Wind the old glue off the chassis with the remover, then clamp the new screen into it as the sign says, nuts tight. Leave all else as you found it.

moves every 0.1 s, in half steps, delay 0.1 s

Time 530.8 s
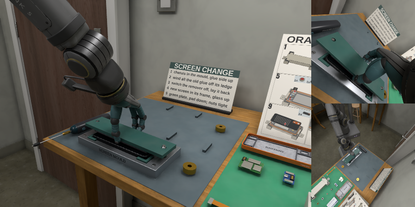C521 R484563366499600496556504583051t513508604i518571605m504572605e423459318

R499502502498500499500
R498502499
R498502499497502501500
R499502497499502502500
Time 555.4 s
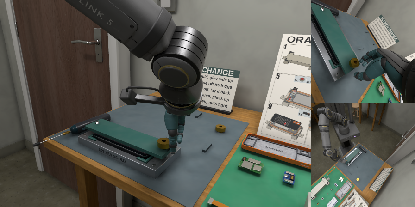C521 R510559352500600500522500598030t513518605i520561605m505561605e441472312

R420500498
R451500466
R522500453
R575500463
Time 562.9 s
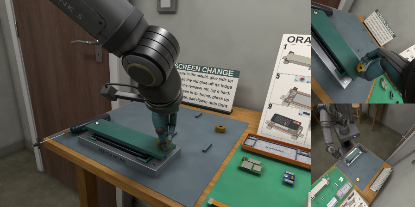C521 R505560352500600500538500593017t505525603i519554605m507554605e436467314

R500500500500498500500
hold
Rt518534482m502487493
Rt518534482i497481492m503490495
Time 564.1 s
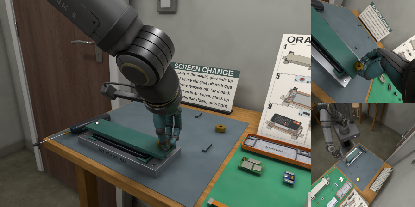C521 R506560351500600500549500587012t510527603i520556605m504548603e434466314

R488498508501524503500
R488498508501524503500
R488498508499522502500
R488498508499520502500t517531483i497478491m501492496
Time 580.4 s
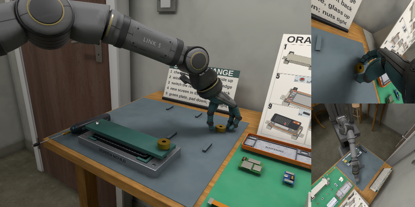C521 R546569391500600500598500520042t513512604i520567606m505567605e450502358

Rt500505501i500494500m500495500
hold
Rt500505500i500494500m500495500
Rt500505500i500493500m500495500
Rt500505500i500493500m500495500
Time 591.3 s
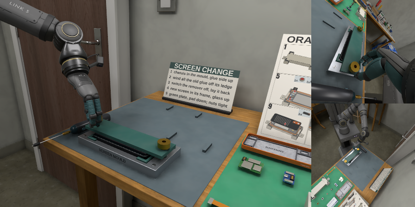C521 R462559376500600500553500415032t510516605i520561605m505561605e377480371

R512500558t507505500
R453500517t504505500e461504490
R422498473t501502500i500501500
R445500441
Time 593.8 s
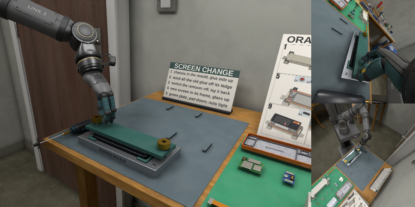C521 R467559383500600500553500415032t512516605i520560606m505560605e383484376

R446500439
R489500441m499493498
R550500480i499495499m500498499
R580500526i500499500
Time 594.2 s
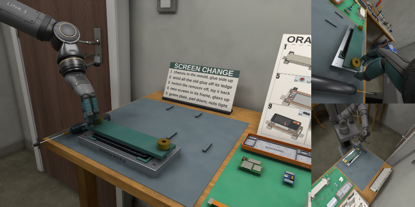C521 R458559377500600500554500416030t513518605i520561606m505561605e375480370

R556500557
R512500558t507505500m500501500
R452500516t504505499
R423500471t501501500e433484463
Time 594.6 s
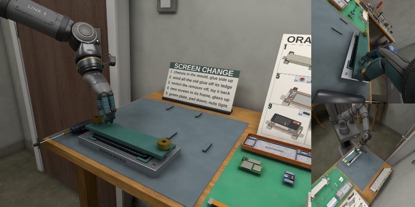C521 R467559383500600500553500415031t512517605i520560606m505560605e383483375

R446500439
R490502441i499498499m499493499
R550500480i499495499m500498500
R580500526i499499499
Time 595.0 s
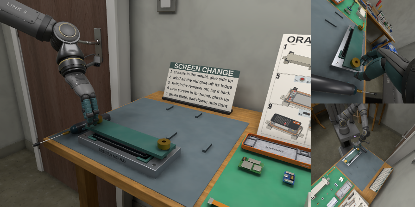C521 R458559377500600500554500416031t513518605i520561606m505561605e375480370

R556500557
R512500558t507506500
R452500516
R420500472t501502499
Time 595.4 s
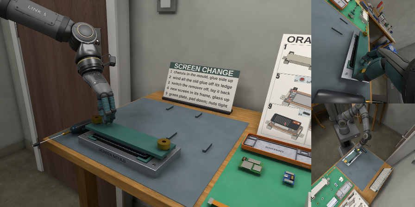C521 R467559383500600500553500415032t512516605i520560605m505560605e383484376

R446500439
R490502441i500497500m499493499
R550500480m500498499
R580500526
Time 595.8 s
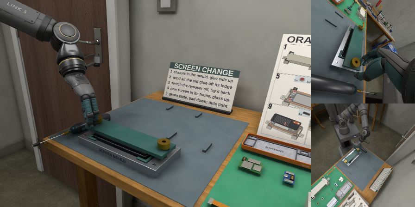C521 R458559377500600500554500416030t513518604i520562605m506561605e376480370

R556500557m500501500
R512500558
R453500517
R422498473
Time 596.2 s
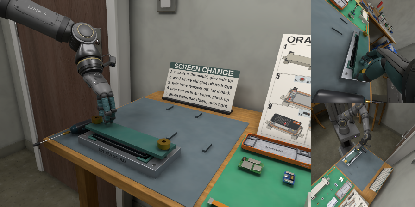C521 R467559383500600500553500415031t512517604i520560605m506561605e383483375

R446500439
R482502436i499498500m499493499
R511502455i498495500m500497500
R515500476i499499500m500499500
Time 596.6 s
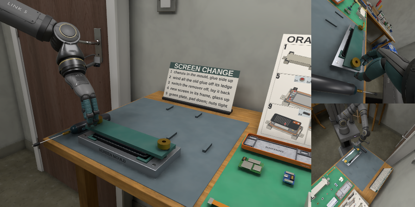C521 R458559377500600500554500416031t513518604i521562605m506561605e376479370

hold
hold
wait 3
R504500502
hold
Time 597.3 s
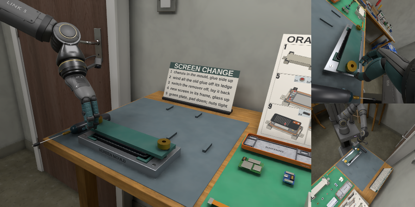C521 R459559374500600500553500415030t513518604i520561605m506560605e377479370

hold
hold
hold
R540500524
R568500549
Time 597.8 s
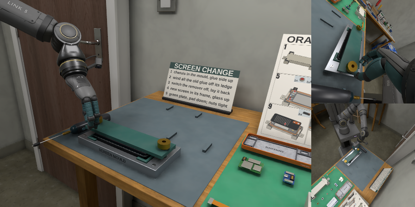C521 R460559374500600500553500415030t513518604i520561605m506560605e377479370

R555500565
R513500560t508505501
R453500517t504505500
R423500471t501501500
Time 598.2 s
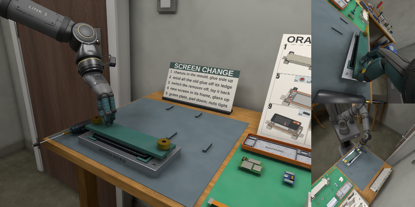C521 R467560383500600500553500415031t512517604i520561605m506560605e384483375

R446500439e447476462
R489500439t499500500m498493498
R548500479i499495499m499498499
R581500524i500499500
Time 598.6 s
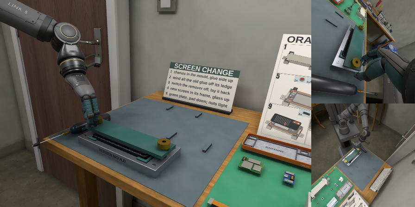C521 R458560377500600500554500416031t513518604i520562605m506561605e376480370

R556500557
R512500558t508505500
R453500519t505505500
R422498473t501502500
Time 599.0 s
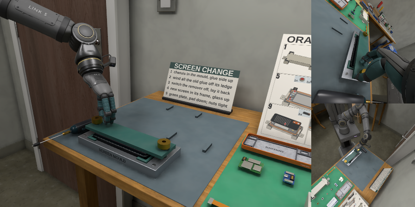C521 R467560383500600500553500415032t512517604i520561605m505560605e384483376

R446500439m500499500
R489500441t499500500m500493499
R550500480i499495499m500498500
R580500526
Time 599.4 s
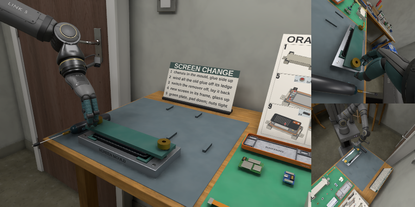C521 R458560377500600500554500416031t513518604i520562606m505561605e376479370

R556500557
R512500558t508505500
R453500517t505505500i500501500
R423500471t501502500
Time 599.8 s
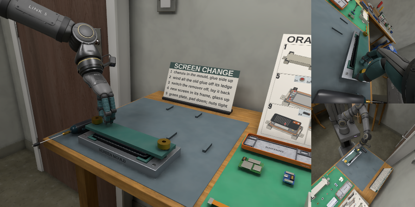C521 R467560383500600500553500415031t512517604i520560605m505560605e384483375

R446500439m500499500
R489500439t499500500m499493499
R548500479i499496500
R579500523499498502500m500499500
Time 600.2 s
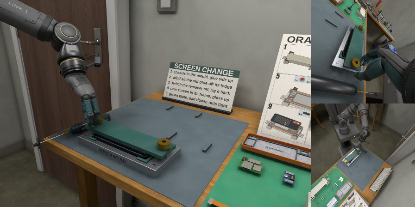C521 R458559377500600500554500416031t513518604i520562605m506561605e377479370

R553500543500484500500
R514500534500470500500t508506500m500501500
R481500509500458500500t506507500
R472498494500454500500t502502500
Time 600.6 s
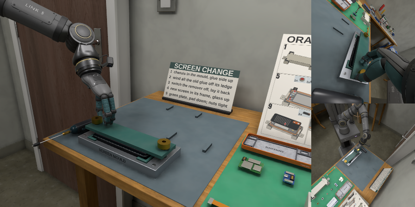C521 R467560381500600500560500420031t511516605i520560605m506560605e383480373

R481498489500454500500
R489500491500456500500t499499500
R496500494500470500500
hold
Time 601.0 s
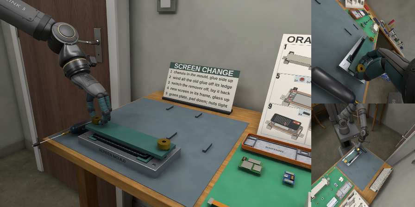C521 R463559380500600500579500439030t513519605i520560605m506561605e377475366

hold
hold
hold
R504500502t500503500i500497500m500497500
Rt500505500i500495500m500495500
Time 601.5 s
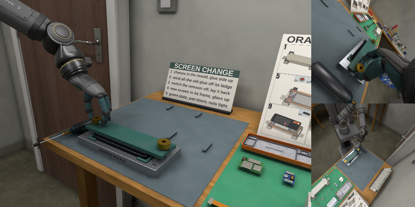C521 R463560380500600500583500445030t513518605i520560605m506561605e377474365

Rt500505500i500495500m500495500
Rt499500500i500495500m500494500
Rt500499500i500495500m500499500
Rt501507498i500497499m500496498
Rt502523493i499491497m499491496
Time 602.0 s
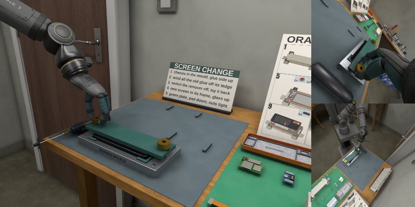C521 R463560380500600500583500444024t512519605i520555606m506556606e377474365

Rt504535486i498486494m499484493
Rt505536483i497483493m499483492
Rt505536483i497482493m499483492
Rm499483492
R503500499500510500500
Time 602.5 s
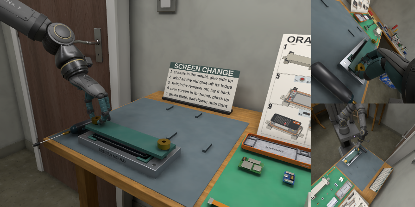C521 R463560380500600500583500445019t512523604i519554605m505555605e377474365

R503500497500518500500t506535483
R503500497500526500500
R503500497500528500500
R503500497500530500500
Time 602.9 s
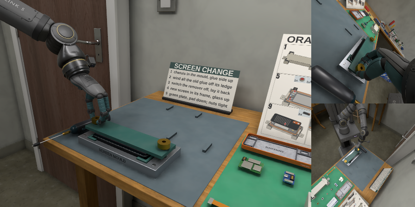C521 R463560380500600500577500436019t510523604i519554605m504555605e377475367

R502500496500530500500
R502500496500530500500
R502498496500530500500t511535483
R502498496500530500500
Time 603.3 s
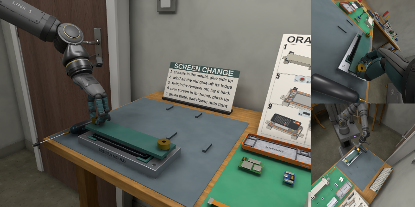C521 R463560380500600500565500424018t507523604i520553605m504555605e379478370

R502500496500530500500
R502500496500530500500t513535482
R502500496499530502500
R502498496499530502500
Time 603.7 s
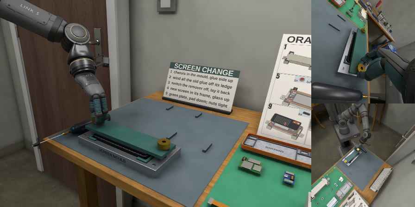C521 R463560380501600500551500414018t507523604i520553605m504555605e381481373

R502498496500530500500
R502498496502524501500t515536482i497483493m500482492
R500498496502518501500
R498500495499514502500
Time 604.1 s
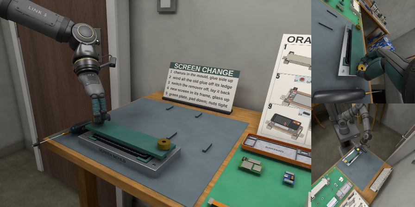C521 R464560380500600500537500407017t514524604i520551605m504555605e383483376

R497500497500512500500t505534483m500481491
R497500497500512500500
R497498497500512500500
R497498497500512500500
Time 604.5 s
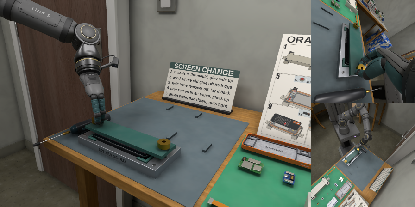C521 R463560380500600500531500405017t515524604i519551605m508555605e385484376

R497500497500510500500
R497500497500510500500
R497500497499510502500
R497500497499512502500
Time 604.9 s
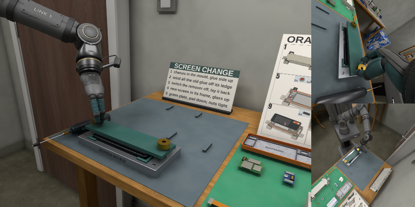C521 R463560380501600500526500403017t515524604i520551605m509556605e386485377

R497500497499512502500
R497500497500518500500t505534483i498486494
R497500497502524501500
R497500497502528501500
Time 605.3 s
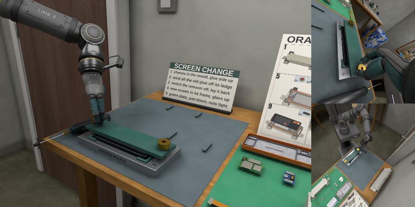C521 R463560380500600500518500402017t513524604i520551604m509556605e387486378

R497500497500530500500e517516512
R498500495500530500500t508534483m495479489
R495498496499530502500
hold
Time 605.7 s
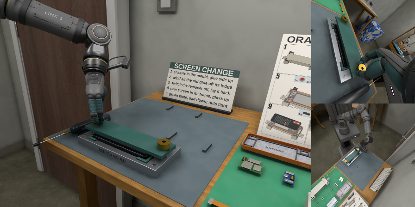C521 R464560380501600500501500400017t511524604i521550604m510557605e390488380

R493500497499512502500
Rt500527486m494478490
Rt495519489i498488495m495482492
Rt494517491m495483493
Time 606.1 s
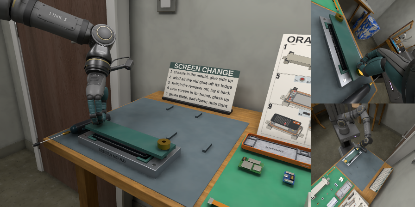C521 R464560379500600499494499400000t523541598i519547603m509552604e392489380

R494498504i497487495
R499500502t495518489m497481491
R504500500500500500500t495518489i496486494
R502494501i498485494m501481491
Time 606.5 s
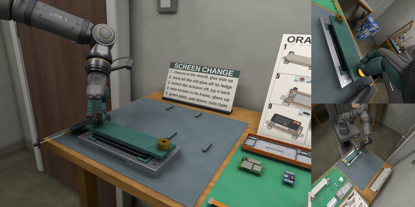C521 R465560378500600499494499400000t521543598i518547604m502551605e393489381

R500484504t498516491i499484493
R499476506t497507496i502489495m502489494
R499474506502498501500t496495502i505497499m500497498
R492480509502484501500t494479505i505509501m500509501
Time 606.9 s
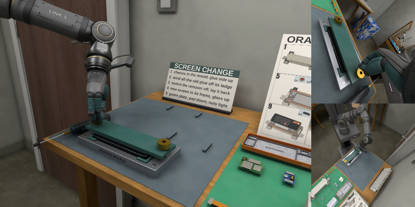C521 R465557378501600499494499400000t519543599i516548604m505548604e393488380

R484488511502470501500t494472506i502514501m501516501
R486494507502458501500t496476504i501515501m501518502
R492498503500454500500i501511500
R500500500500454500500m500504500
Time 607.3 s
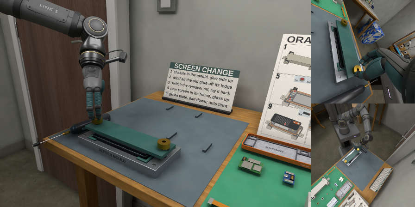C521 R463555380500600500512500401031t513518605i520561605m505563606e389485378

R501500498500454500500t500497500
R503498499500454500500i500501500
R501498498500454500500
R502500501500454500500e473482477
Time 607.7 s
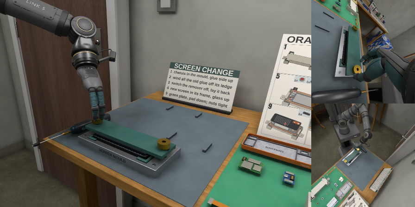C521 R463555380500600500539500408038t513514605i520564605m505565605e383481374

R501500498500454500500
R502500501500454500500
R501500498500456500500
R503500499500456500500
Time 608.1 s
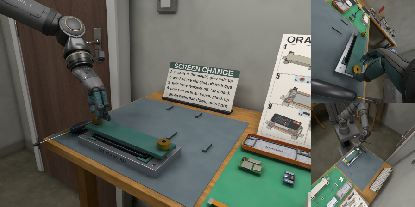C521 R463555380500600500560500420038t513514605i520565605m505565605e379478370

R501500498500456500500
R503502499500462500500
R500508500500470500500
R503514499
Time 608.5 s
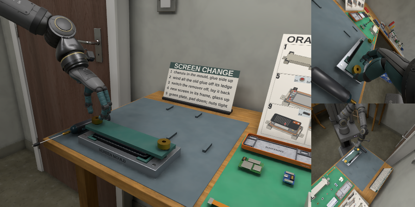C521 R463556380500600500580500440038t513514605i520565605m505565605e376474365

R501518498500492500500
R503518499
R503516499
hold
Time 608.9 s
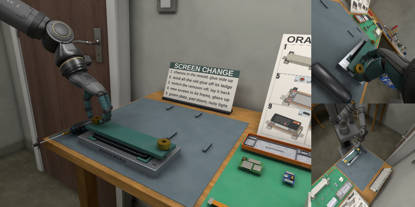C521 R463559380500600500584500445038t513514605i520565605m505565605e376473364

hold
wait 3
Rt500503500i500498500m500497500
Rt500506500i500495500m500495500
Rm500495500
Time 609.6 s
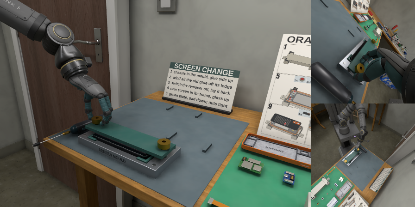C521 R463560380500600500583500445036t513515605i520564605m505564605e377474365

Rt500505500i500496500m500495500
Rt500505500i500496500m500495500
Ri500496500m500494500
Rt500500499i500496500m500494500
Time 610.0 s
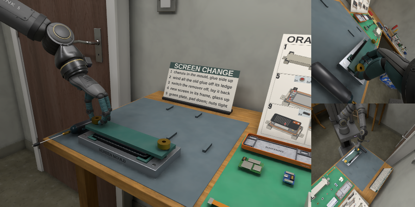C521 R463560380500600500583500445025t513520605i520558605m505557606e377474365

Ri500496500m500499499
Ri500496500m500500499
R500500500i500498500
Rt501514497i499495498m500492497
Rt502524493i498489496m499486495
Rt502522493m499487495
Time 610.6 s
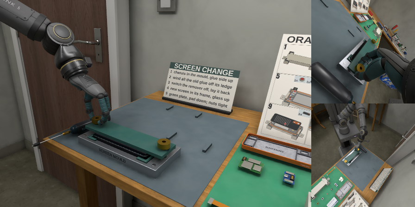C521 R463560380500600500583500445023t513520604i520555605m505556605e377474365

Rt502524492i498488496m499486495
R503500499500502500500
R503500499500510500500
R503500499500520500500t502524491
